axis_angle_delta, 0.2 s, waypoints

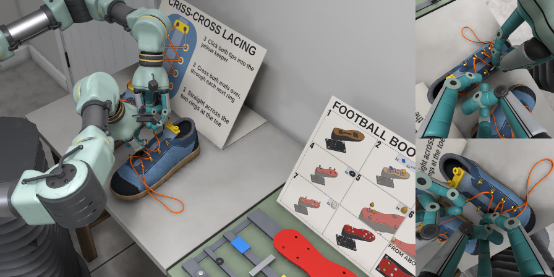R 485 30 117, 29 30 -91, -66 -63 -42, 7, tips 0 24 113, 5 2 144, -5 1 144. L 517 67 135, -12 -46 -88, -83 -43 34, 21, tips 0 -28 102, 12 -7 146, -12 -7 146. Base. Camera 533 -887 1000, 10 71 -70, 99 -14 0

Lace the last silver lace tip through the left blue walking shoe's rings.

right position: 0.0 0.1 -0.1; rotation: 0.39 -0.04 -0.92 0.1; gripper: 1.5; thumb: 0.0 0.0 -0.2; index: -1.7 -0.1 -1.0; middle: 1.6 0.0 -1.0
left position: 0.0 -0.1 0.0; rotation: -0.63 0.73 -0.26 0.2; gripper: 2.1; thumb: 0.0 0.0 -0.1; index: 0.1 0.0 0.0; middle: -0.1 -0.1 0.0
base: 0.0 0.0 0.0
